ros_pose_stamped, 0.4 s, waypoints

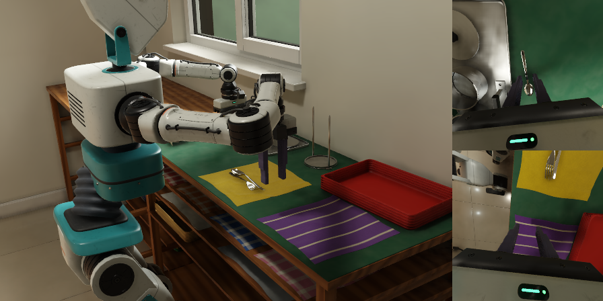R 374 -300 123, 0 0 -100, 100 1 0, 46. L 558 270 33, 0 1 -100, -99 -15 0, 29. Base. Camera -341 -1401 702, 43 83 -35, 88 -48 -5
right_pose: {position: {x: 0.3744, y: -0.2999, z: 0.1228}, orientation: {x: 0.704, y: 0.710, z: 0.000, w: 0.001}}
right_gripper: {position: 0.0460}
left_pose: {position: {x: 0.5576, y: 0.2699, z: 0.0332}, orientation: {x: -0.758, y: 0.652, z: 0.001, w: 0.003}}
left_gripper: {position: 0.0289}
base: {forward: 0.0000, left: 0.0000, turn_left: 0.000}

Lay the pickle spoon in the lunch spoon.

right_pose: {position: {x: 0.3747, y: -0.3000, z: 0.1229}, orientation: {x: 0.704, y: 0.710, z: 0.000, w: 0.001}}
left_pose: {position: {x: 0.5586, y: 0.2695, z: 0.0162}, orientation: {x: -0.758, y: 0.652, z: 0.000, w: -0.001}}
